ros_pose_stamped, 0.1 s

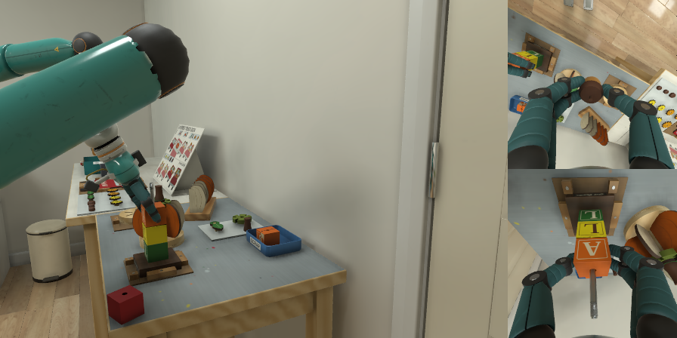R 492 -11 130, 43 -12 -89, 28 96 1, 39, tips 0 -28 146, 12 28 147, -12 28 147. L 468 202 265, 0 0 -100, -10 99 0, 22, tips 0 20 145, 12 -19 146, -12 -20 146. Base. Camera 130 -718 361, 68 71 -18, 72 -69 -2
right_pose: {position: {x: 0.4921, y: -0.0108, z: 0.1304}, orientation: {x: 0.137, y: 0.963, z: -0.029, w: 0.229}}
right_gripper: {position: 0.0390}
right_thumb: {thumb_x: 0.0000, thumb_y: -0.0281, thumb_z: 0.1455}
right_index: {index_x: 0.0115, index_y: 0.0281, index_z: 0.1465}
right_middle: {middle_x: -0.0115, middle_y: 0.0279, middle_z: 0.1469}
left_pose: {position: {x: 0.4676, y: 0.2022, z: 0.2646}, orientation: {x: 0.051, y: -0.999, z: -0.001, w: 0.000}}
left_gripper: {position: 0.0223}
left_thumb: {thumb_x: 0.0000, thumb_y: 0.0203, thumb_z: 0.1447}
left_index: {index_x: 0.0115, index_y: -0.0186, index_z: 0.1456}
left_middle: {middle_x: -0.0115, middle_y: -0.0197, middle_z: 0.1460}
base: {forward: 0.0000, left: 0.0000, turn_left: 0.000}

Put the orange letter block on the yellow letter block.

right_pose: {position: {x: 0.4921, y: -0.0108, z: 0.1284}, orientation: {x: 0.137, y: 0.963, z: -0.029, w: 0.229}}
right_gripper: {position: 0.0409}
right_thumb: {thumb_x: 0.0000, thumb_y: -0.0300, thumb_z: 0.1454}
right_index: {index_x: 0.0115, index_y: 0.0296, index_z: 0.1465}
right_middle: {middle_x: -0.0115, middle_y: 0.0294, middle_z: 0.1469}
left_pose: {position: {x: 0.4677, y: 0.2020, z: 0.2643}, orientation: {x: 0.051, y: -0.999, z: -0.001, w: 0.000}}
left_gripper: {position: 0.0077}
left_thumb: {thumb_x: 0.0000, thumb_y: 0.0058, thumb_z: 0.1397}
left_index: {index_x: 0.0115, index_y: -0.0087, index_z: 0.1428}
left_middle: {middle_x: -0.0115, middle_y: -0.0062, middle_z: 0.1415}
base: {forward: 0.0001, left: 0.0000, turn_left: 0.000}
